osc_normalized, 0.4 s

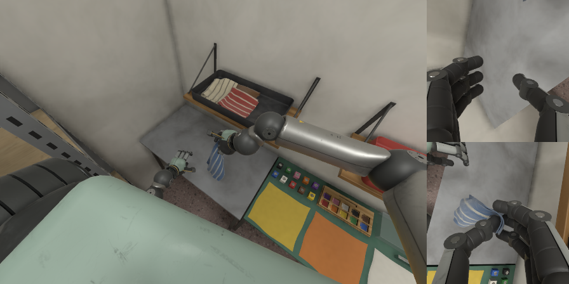R 487 148 368, 40 46 -79, 88 5 47, 0, tips 0 -5 143, 23 3 144, 0 12 148, -23 2 144. L 447 326 166, 78 7 -62, -61 -15 -78, 41, tips 0 30 145, 23 -28 147, 0 -28 147, -23 -28 147. Base. Head 23 54. Camera 121 29 913, 53 22 -81, 39 -92 0

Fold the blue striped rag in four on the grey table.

[0.000, 0.000, 0.000, 0.000, 0.000, 0.000, 1.00, 0.000, 0.000, 0.000, 0.000, 0.000, 0.000, 0.000, 0.000, 0.000, 0.000, 0.000, 0.000, 0.000, 0.000, 0.000, 0.000, 0.000, 0.000, 0.35, 0.000, 0.000, 0.000, 0.000, 0.000, 0.000, 0.000, 0.000, 0.000, 0.000, 0.000, 0.000, 0.000, 0.000, 0.000, 0.000, 0.000]
